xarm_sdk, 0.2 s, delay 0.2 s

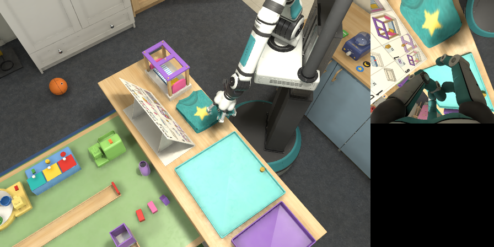R 318 349 199, 34 7 -94, -70 69 -20, 39, tips 0 28 100, 25 -8 147, 16 22 108, -16 22 108, -25 -8 147. Base. Camera 279 1146 1518, 11 -47 -87, -98 -18 -3
arm.set_servo_cartesian([317.8, 348.7, 199.4, -168.0, 16.2, -131.0])
arm.set_gripper_position(209)
arm.move_thumb(0.0, 28.1, 100.4)
arm.move_index(24.9, -7.9, 146.8)
arm.move_middle(15.6, 22.3, 107.8)
arm.move_ring(-15.8, 22.1, 108.1)
arm.move_little(-25.5, -8.3, 146.5)
base.move(0.0, 0.0, 0.0)

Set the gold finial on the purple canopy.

arm.set_servo_cartesian([248.8, 395.4, 176.2, -163.7, 12.9, -113.9])
arm.set_gripper_position(208)
arm.move_thumb(0.0, 28.1, 99.4)
arm.move_index(24.8, -7.8, 146.8)
arm.move_middle(15.5, 22.3, 107.9)
arm.move_ring(-15.6, 21.4, 109.1)
arm.move_little(-25.6, -7.9, 146.3)
